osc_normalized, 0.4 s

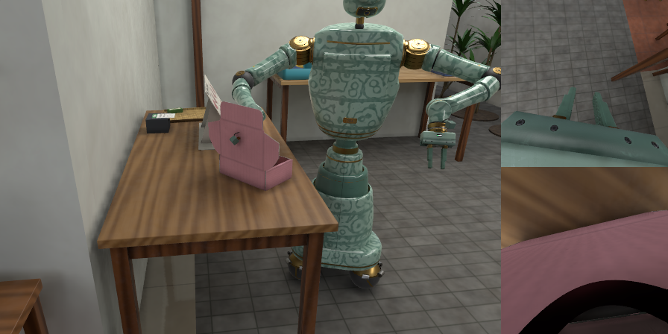R 527 -360 37, 0 0 -100, -50 -87 0, 55. L 457 306 84, 53 1 -85, 1 -100 -1, 32. Base. Camera 1889 -88 641, -90 -19 -40, -20 98 1

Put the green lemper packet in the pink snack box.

[-0.143, -0.124, 0.481, -0.010, -0.025, 0.014, -0.01, 0.000, 0.000, 0.000, 0.000, 0.000, 0.000, 0.41, 0.000, 0.000, 0.000]
